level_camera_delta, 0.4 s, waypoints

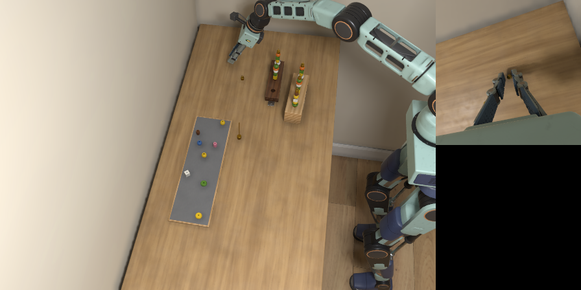R 10 1432 1393, -42 90 8, 20 0 98, 20. Base. Camera 1468, -3 83 56, 100 3 0

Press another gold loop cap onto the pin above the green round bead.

R500500500500500500480 B500500500
